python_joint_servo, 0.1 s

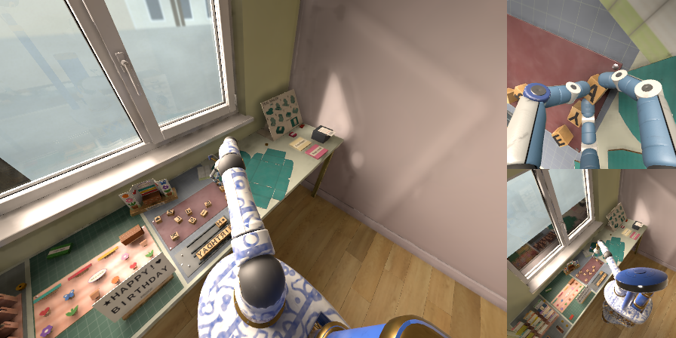R joints 28 73 -14 44 39 77 56, 615 -242 792, 9 43 -90, -20 -88 -44, 19, tips 0 -11 141, 20 6 145, -20 6 145. Torso joints 508. Base. Head -46 44. Camera -3 92 1537, 50 -52 -69, -72 -69 0
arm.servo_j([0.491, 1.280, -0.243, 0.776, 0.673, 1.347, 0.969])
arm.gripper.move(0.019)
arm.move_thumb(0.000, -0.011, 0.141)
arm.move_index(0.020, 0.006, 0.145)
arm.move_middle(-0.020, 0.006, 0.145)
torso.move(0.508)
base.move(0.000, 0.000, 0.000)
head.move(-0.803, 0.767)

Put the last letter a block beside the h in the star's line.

arm.servo_j([0.490, 1.266, -0.244, 0.782, 0.670, 1.355, 0.972])
arm.gripper.move(0.037)
arm.move_thumb(0.000, -0.030, 0.149)
arm.move_index(0.022, 0.013, 0.148)
arm.move_middle(-0.022, 0.013, 0.148)
